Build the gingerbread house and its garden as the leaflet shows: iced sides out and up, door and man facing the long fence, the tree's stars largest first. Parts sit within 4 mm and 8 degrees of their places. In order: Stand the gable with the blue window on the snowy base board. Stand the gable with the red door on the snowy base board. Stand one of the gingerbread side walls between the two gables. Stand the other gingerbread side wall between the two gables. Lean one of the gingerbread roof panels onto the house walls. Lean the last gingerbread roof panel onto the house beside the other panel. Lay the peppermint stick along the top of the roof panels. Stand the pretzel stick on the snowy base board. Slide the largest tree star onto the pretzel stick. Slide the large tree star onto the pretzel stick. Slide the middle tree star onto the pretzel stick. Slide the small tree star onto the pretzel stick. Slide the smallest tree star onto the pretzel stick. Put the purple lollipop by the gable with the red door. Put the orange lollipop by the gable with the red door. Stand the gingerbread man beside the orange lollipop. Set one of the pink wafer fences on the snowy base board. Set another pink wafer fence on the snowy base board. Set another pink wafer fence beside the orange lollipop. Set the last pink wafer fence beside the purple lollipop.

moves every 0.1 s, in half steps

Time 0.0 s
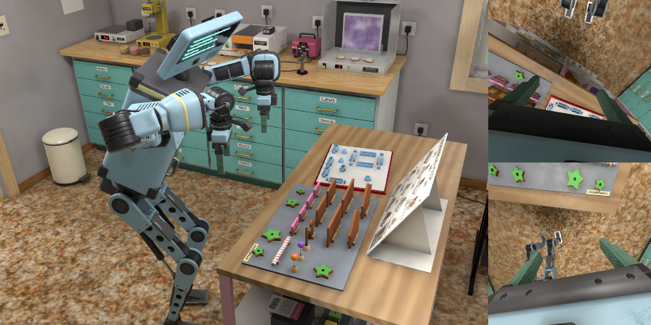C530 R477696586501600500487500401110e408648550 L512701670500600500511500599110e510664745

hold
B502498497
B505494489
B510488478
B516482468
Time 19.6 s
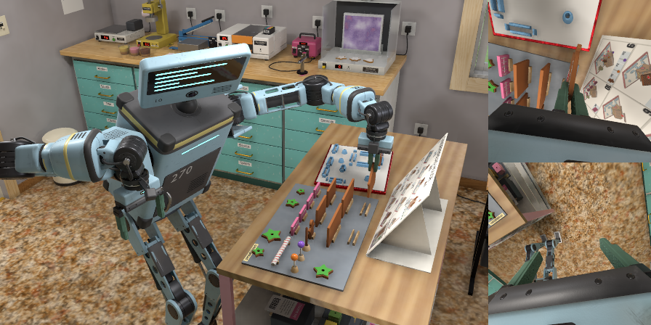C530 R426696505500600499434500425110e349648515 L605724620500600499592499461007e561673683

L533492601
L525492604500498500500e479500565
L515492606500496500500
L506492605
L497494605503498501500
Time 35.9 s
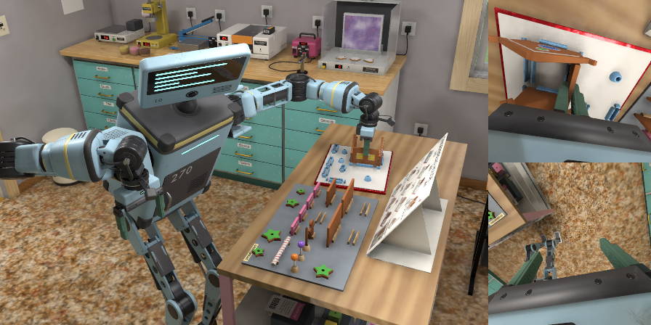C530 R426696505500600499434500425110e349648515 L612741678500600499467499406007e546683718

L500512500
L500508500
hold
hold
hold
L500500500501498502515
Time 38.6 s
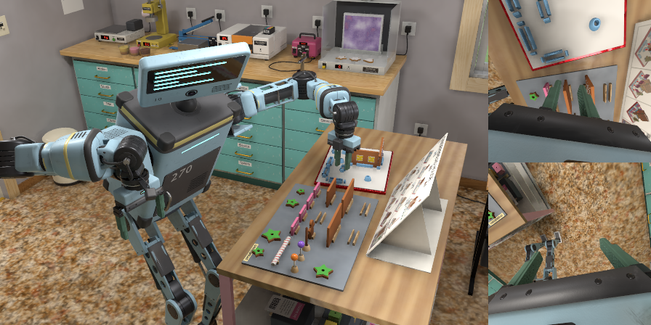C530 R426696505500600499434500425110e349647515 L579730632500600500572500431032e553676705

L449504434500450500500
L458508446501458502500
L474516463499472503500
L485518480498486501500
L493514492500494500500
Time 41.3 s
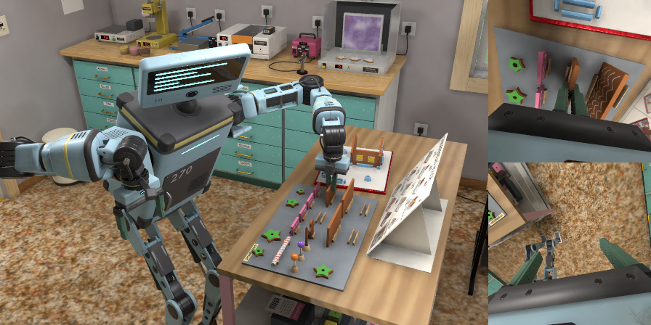C530 R426696505500600499434500425110e349647515 L569745619500600499591499459007e558678695

hold
hold
L500484500
L503466501
L511454515500506500500
L522450532500514500500
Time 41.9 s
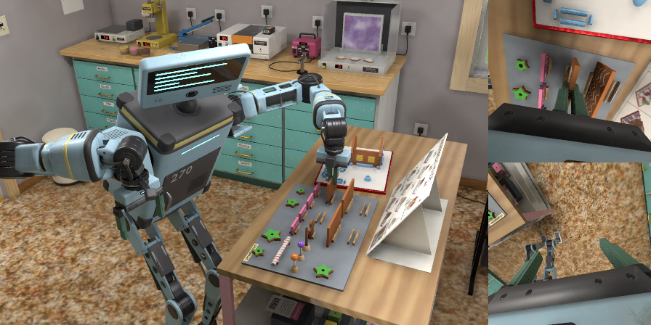C530 R426696505500600499434500425110e349647515 L570737622500600499590499456007e557677697

L535452555500522500500
L547458574502528499500
L553466582503532501500
L556468583500534500500
L556470583500536500500
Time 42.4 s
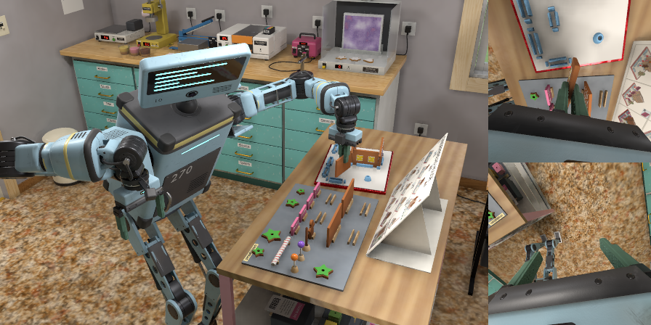C530 R426696505500600499434500425110e349647515 L584726642500600498573499432007e551678711

L554470584502536499500
L554470584502536499500
L556468583502534499500
L556470585502534499500
L556470585502536499500
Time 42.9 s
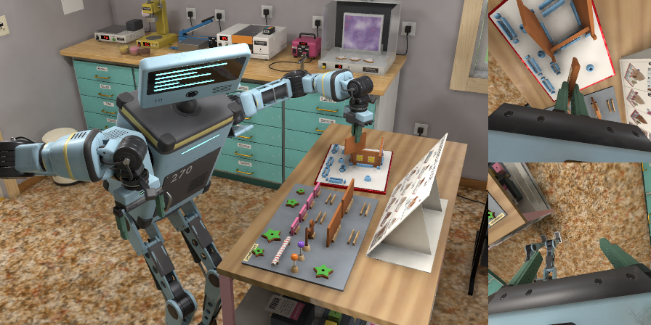C530 R426696505501600499434500425110e349647515 L599718666499600499547500412007e546680718

L556468583502536499500
L556468583502534499500
L553470582502534499500e502486495
Re499502498 L551474578502534499500e505482491
L547480567502530499500
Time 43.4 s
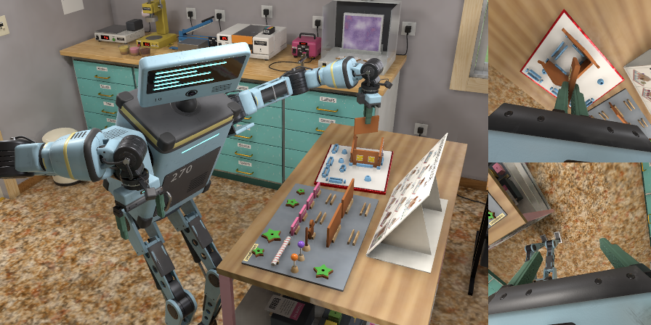C530 R426696505500600499434500425110e349647515 L613710688499600499516500401007e546677718

L537488554502524499500
L526500537502516499500
L515512522502510499500
L508510510
L503504503
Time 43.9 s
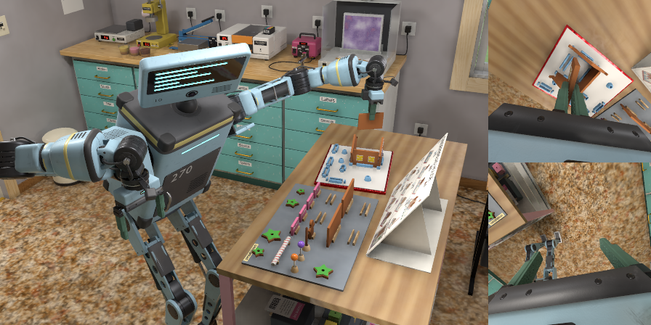C530 R426696505500600499434500425110e349648515 L619711696500600500505500400007e547676716

hold
L499500498
hold
hold
hold
L500508500497500499500
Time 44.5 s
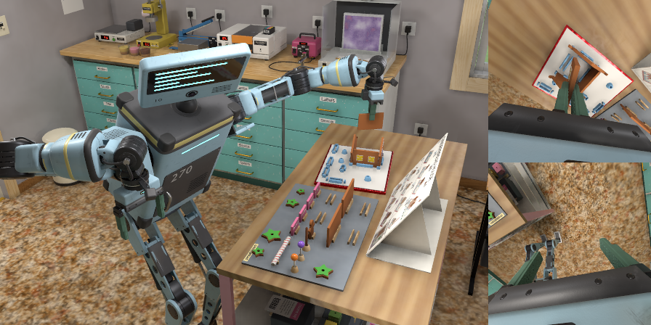C530 R426696505500600499434500425110e349648515 L618711696500600500505500400007e547676716

L498518501
L498536501497500499500
L499552498
L500564500500504500500
L501570502500510500500
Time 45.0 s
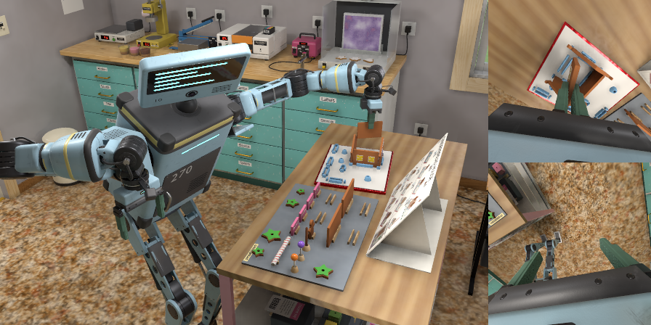C530 R426696505500600499434500425110e349648515 L618722696500600499504499400007e545680718

L502558506498520501500
L502540510500528500500
L503530512499530498500
L504526509500528500500
L504520509500524500500
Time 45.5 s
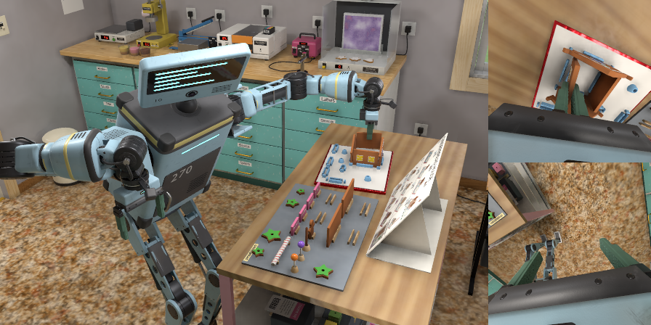C530 R426696505500600499434500425110e349648515 L619734698500600498480499402007e545682719

L503516507500520500500
L502512506500516500500
L501508502500510500500
L501504502500506500500
hold
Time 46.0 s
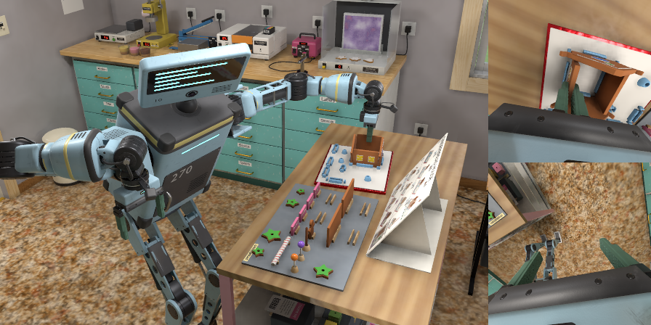C530 R426696505500600499434500425110e349648515 L620737699500600499467499406007e545683719

L500500500
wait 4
L500502500
L503506501
L503510501
L502510499
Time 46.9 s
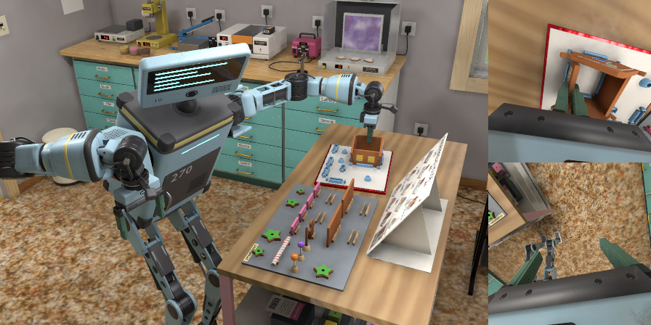C530 R426696505500600499434500425110e349648515 L620739699500600499467499406007e545683719

L500510500
L501510502
L499512503
L500512500
L500510500
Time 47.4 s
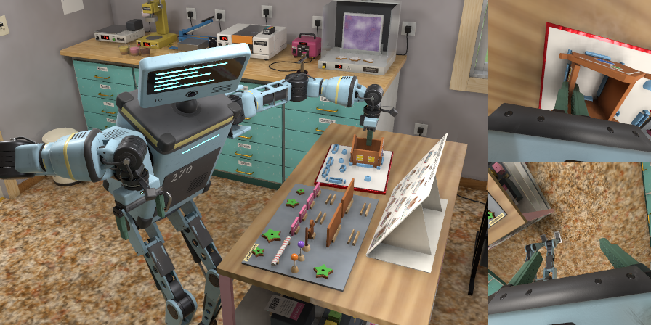C530 R426696505500600499434500425110e349648515 L620742700500600499467499406007e545683719

L500510500
L500508500
hold
hold
L500500500500500500514
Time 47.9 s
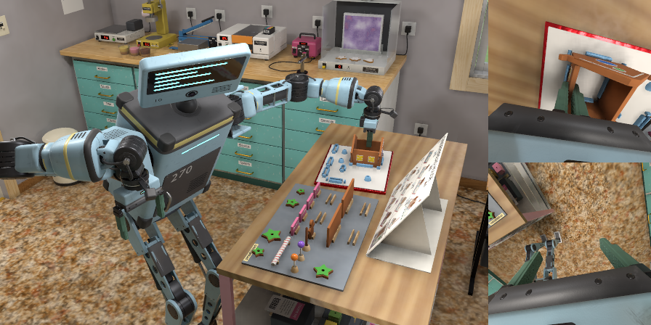C530 R426696505500600499434500425110e349648515 L620743700500600499467499406007e546684718

L500500500500500500513
hold
hold
hold
hold
L500492500
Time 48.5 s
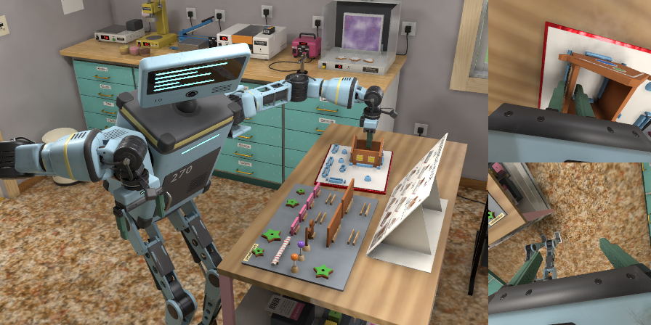C530 R426696505500600499434500425110e349648515 L620743700500600499467499406020e546684718

L500482500
L500468500
L498458496500498500510
L492456480500490500500
L483460459500480500500
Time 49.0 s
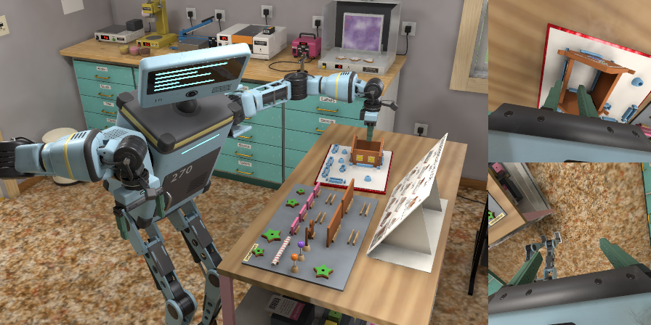C530 R426696505500600499434500425110e349648515 L619733696500600498472499404030e545682719

L477470438500472500500
L469484424500466500500
L467492419500464500500
Re500502500 L466496421500464500500e507490491
L466498421501462502500
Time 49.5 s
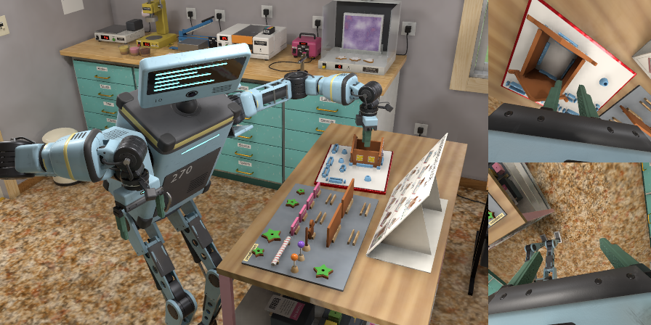C530 R426696505500600499434500425110e349648515 L610730676501600499505499400030e545681719

L467496420500462500500
L467498419498464501500
L467498420498464501500
L466498421500462500500
L466496421500462500500
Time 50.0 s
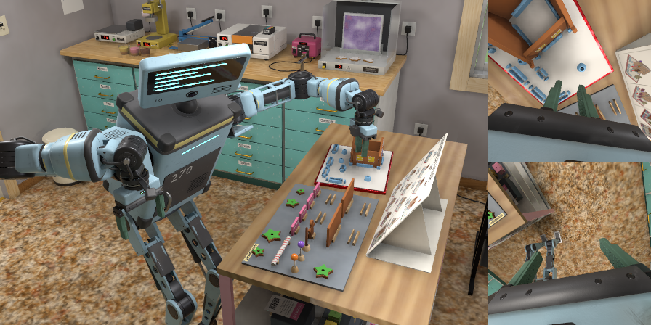C530 R426696505500600499434500425110e349648515 L601729654501600500539499408030e549679713

L467496420500462500500
L467498420498464501500
L467498420498464501500e518484458
L467496420500462500500e520478453
L467496420500462500500
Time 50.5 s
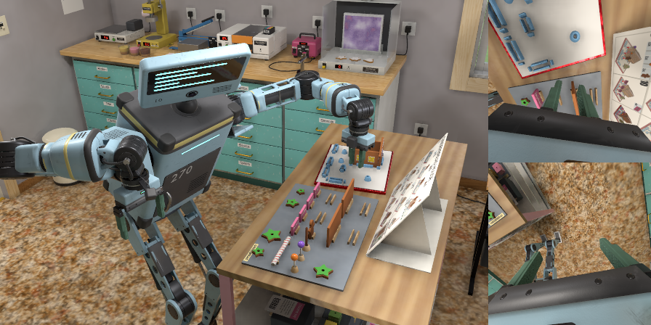C530 R426696505500600499434500425110e349648515 L592728632501600500569499428030e555675701

L466498421500464500500
L466498423500464500500
L468498427498466501500
L474502435498470501500
L479508448500474500500
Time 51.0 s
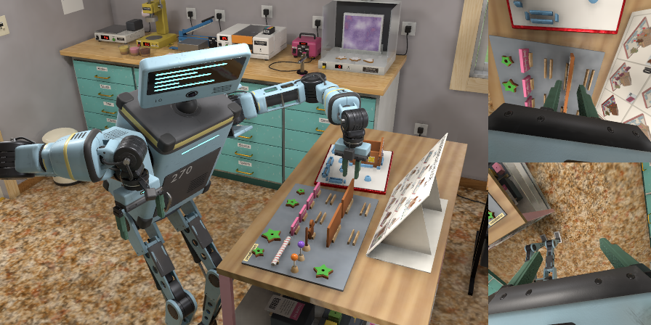C530 R426696505500600499434500425110e349648515 L583728612500600500588500453030e560672687

L486514465500482500500
L491516478500490500500
L496512491e500496489
L499508498
hold
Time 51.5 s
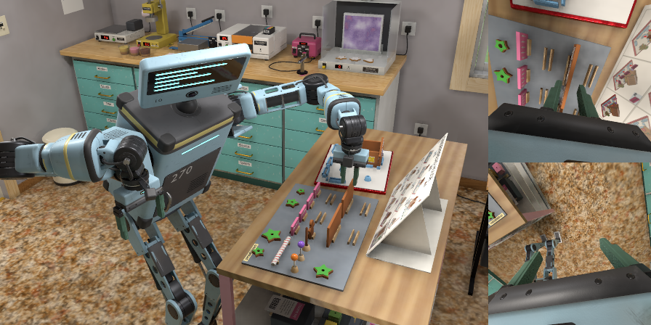C530 R426696505500600499434500425110e349648515 L581731608500600500591500459030e561672682

hold
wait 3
L500506500498500501500
L497516499
L497530499
L497540499
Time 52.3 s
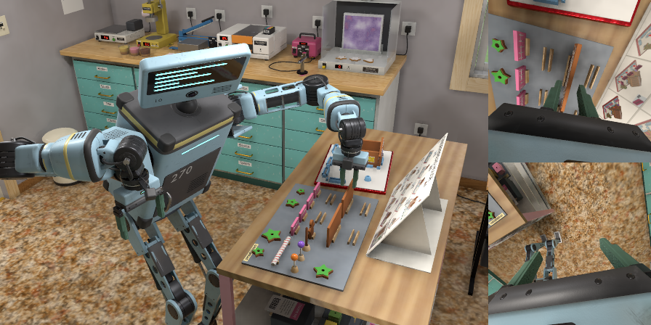C530 R426696505500600499434500425110e349648515 L581734608500600499591500459030e561673682

L500540500
L500532500
L500520500
L500508500498500501500
L500504500
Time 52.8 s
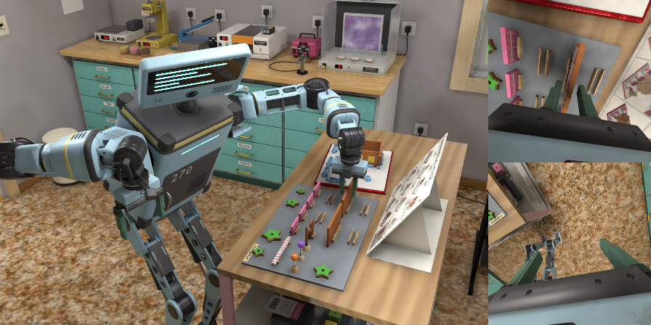C530 R426696505500600499434500425110e349648515 L581742608500600499591500459030e561676682

hold
hold
L500500500500500500470
hold
hold
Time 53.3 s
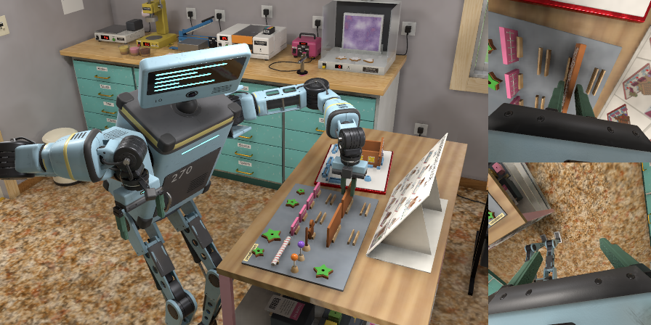C530 R426696505500600499434500425110e349648515 L581742608500600499591500459014e561677682

hold
hold
hold
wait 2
L500484500
L500464500
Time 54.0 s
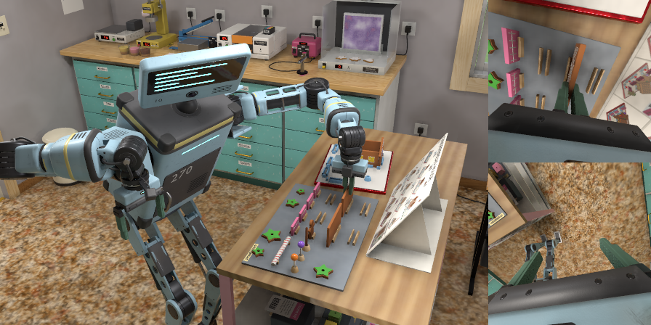C530 R426696505500600499434500425110e349648515 L581740608500600499591500459007e561676682

L504444505503502501500
L509432516505508502500
L516430543513520505500
L527432571521532509500e492468512
L535448591526540511500
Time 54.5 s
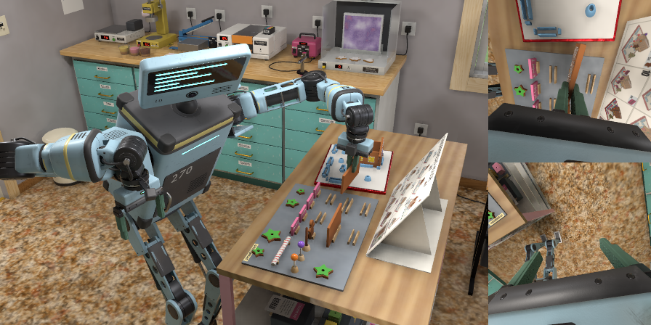C530 R426696505500600499434500425110e349648515 L586722619496599511582510443007e560670684

L540462603531546513500
L543474610534550514500
L545480609534550514500e492488518
L545482611533550512500e491484521
L547480610533550512500e490486523
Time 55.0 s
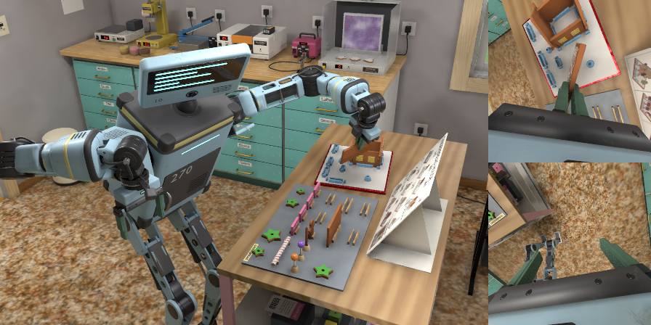C530 R426696505500600499434500425110e349648515 L598715649496591542546539420007e558667690

L547480610534550514500e488492529
L548478608533550512500e489494531
L548480608533550512500e485498538
L548482608534552514500
L549496605534550514500
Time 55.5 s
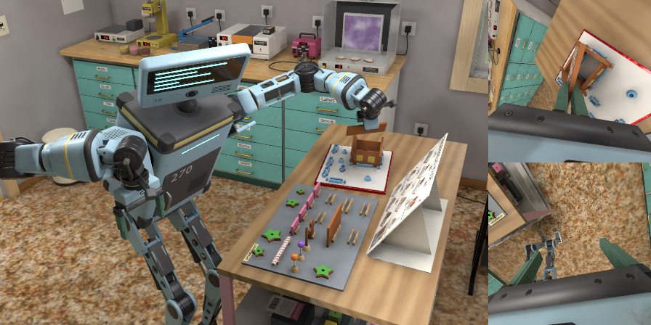C530 R426696505501600499434500425110e349648515 L611710679511575566501566425007e554666699

L546510598531546511500e484540552
L537530574523538508500e488546544
L525546550516526507500
L512544525510514503500
L504536509
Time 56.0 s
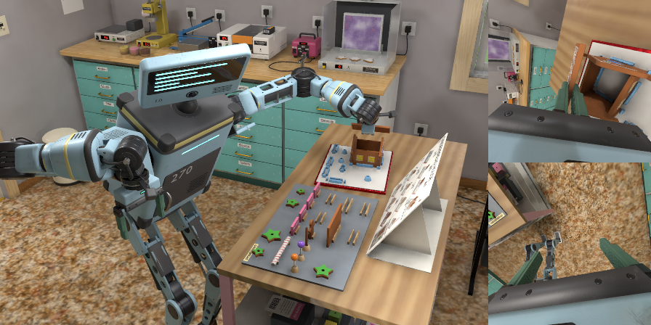C530 R426696505500600499434500425110e349648515 L618720693524564573479576439007e552674708

L501522502
hold
L500502500
hold
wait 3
L500502500
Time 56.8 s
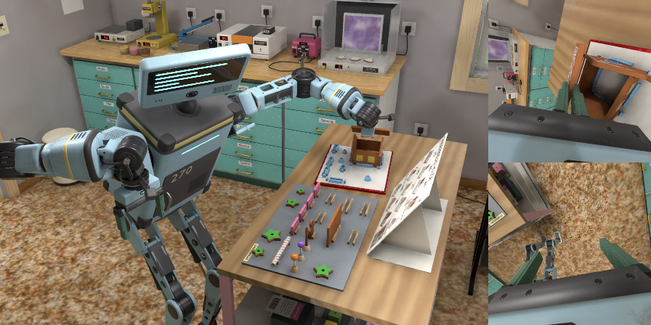C530 R426696505500600499434500425110e349648515 L618722694524565572479576439007e552675708

L500506500
L499510503
L499510503500502500500
L499510503
L501512502
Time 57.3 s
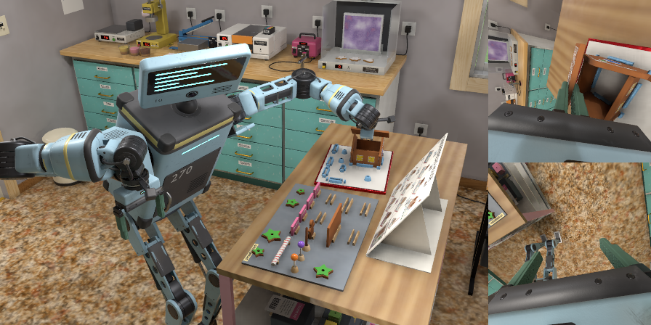C530 R426696505500600499434500425110e349648515 L618724694525564572479576439007e551676709

L500512500
L500510500
L498510501
L498510501
L500510500
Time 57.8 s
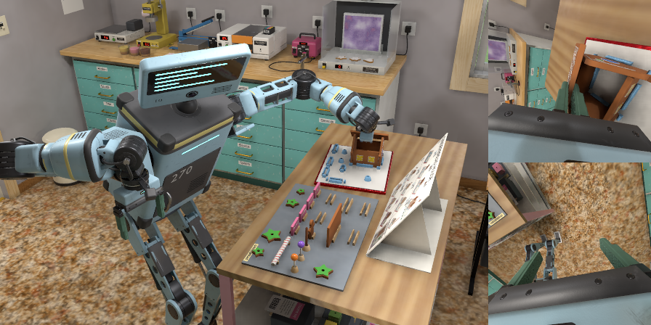C530 R426696505500600499434500425110e349648515 L618727694525564572479576439007e552677709

L500510500
L500508500
L500504500
hold
hold
L500500500500500500514
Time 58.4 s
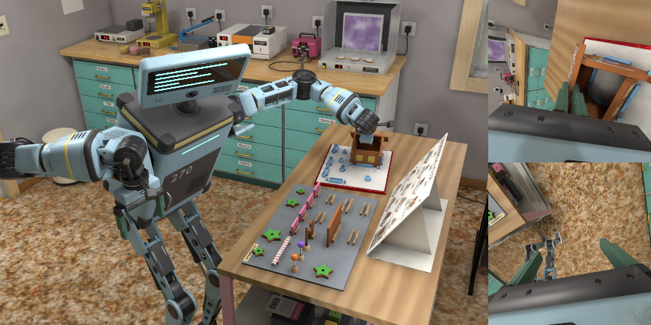C530 R426696505500600499434500425110e349648515 L618729694525565572479576439007e552677709

L500500500500500500513
hold
hold
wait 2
L496492491
L494482479
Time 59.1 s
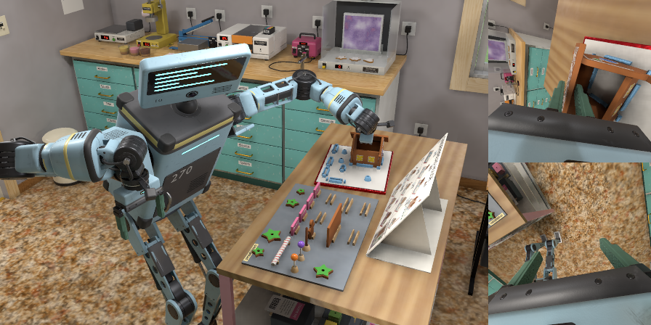C530 R426696505500600499434500425110e349648515 L617728694525564572479576439020e552677708

L490470465
L484462457498498501510
L477462449492488501500
L472468442484476502500
L462488423476464504500e519480451
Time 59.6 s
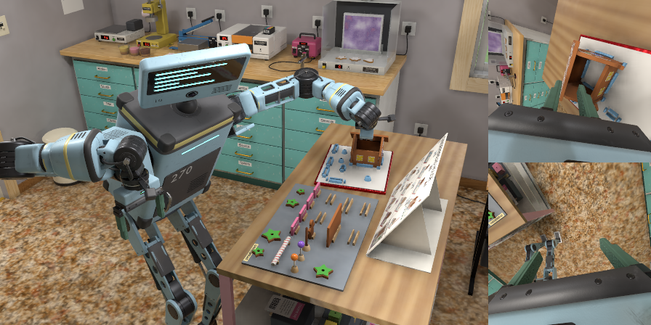C530 R426696505500600499434500425110e349648515 L612719681518569570484572432030e554673702

L452506403469454504500e520484444
L448514394466450505500e519488445
L448518394466450505500e513484452
L449518391466450505500e509490459
L448516389464450506500e509500468
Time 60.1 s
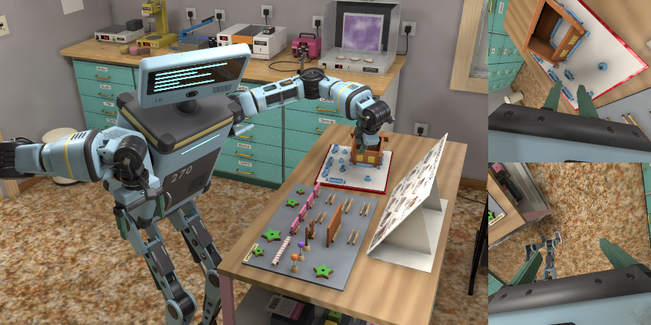C530 R426696505500600499434500425110e349648515 L598722653487588546517548414030e559669688

L450518389463450504500e507508480
L453518390465450504500e504508488
L452516388464450506500e503510492
L453514385464450506500e500510500
L456514386463448504500e504520505
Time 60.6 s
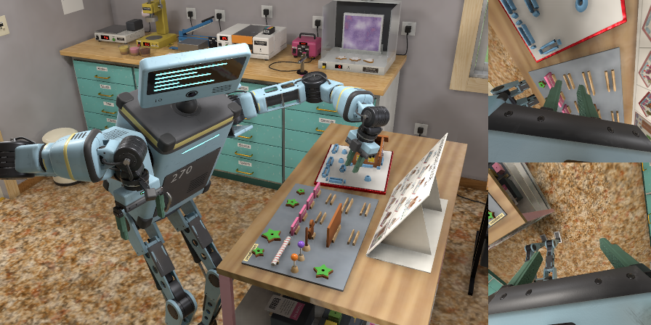C530 R426696505500600499434500425110e349648515 L585726622470595505556521420030e560671684

L456512388463448504500
L459512389463450504500
L461510393465454504500
L467512408469460504500
L474514426476466504500
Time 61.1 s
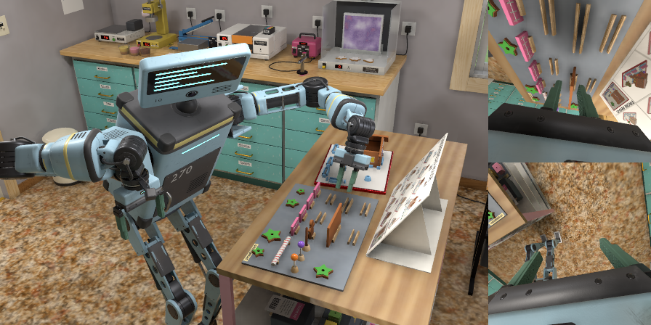C530 R426696505500600499434500425110e349648515 L574729592474589463585503448030e561677685

L484518450481476501500
L491520471487486501500
L497518488
hold
hold
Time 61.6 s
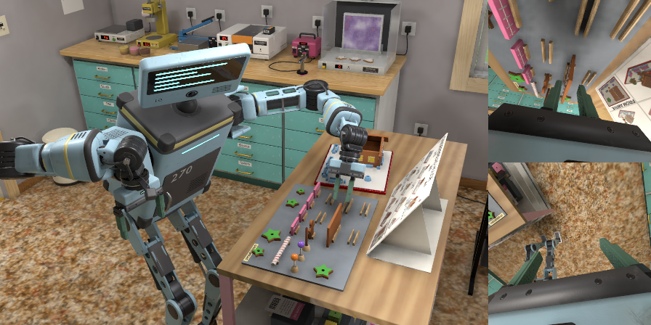C530 R426696505500600499434500425110e349648515 L571733585478585452591500459030e561679685

hold
hold
L500502500
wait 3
L500506500
L498516501
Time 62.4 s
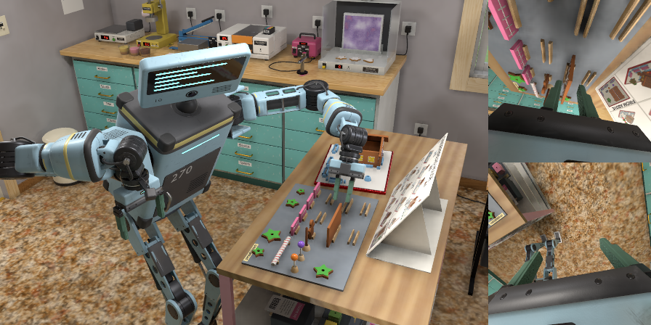C530 R426696505500600499434500425110e349648515 L571734585478585452591500459030e561679685

L498530501
L500540500499498498500e501508497
L500540500
L498532501
L500520500
